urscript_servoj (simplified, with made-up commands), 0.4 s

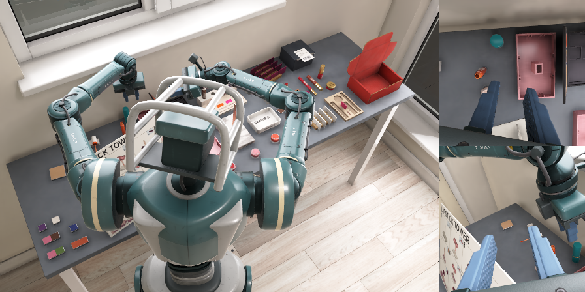R joints 90 20 -99 72 -13 43 -85, 528 102 344, -9 95 -30, 100 10 0, 38. L joints 86 31 -93 62 -98 77 -135, 630 245 202, 18 4 -98, 22 -98 0, 29. Torso joints 481. Base. Camera -487 -41 1366, 60 -3 -80, -2 -100 2
right: servoj([1.5645, 0.3531, -1.7275, 1.2626, -0.2317, 0.7523, -1.4783])
right: rq_move(168)
left: servoj([1.5065, 0.5424, -1.6213, 1.0803, -1.7153, 1.3382, -2.3616])
left: rq_move(188)
set_torso([0.481])
set_base([0.000, 0.000, 0.0000])

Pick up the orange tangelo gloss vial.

right: servoj([1.5639, 0.3557, -1.7267, 1.2638, -0.2313, 0.7536, -1.4795])
left: servoj([1.5072, 0.5404, -1.6218, 1.0802, -1.7159, 1.3395, -2.3598])
set_base([-0.023, 0.042, -0.0031])
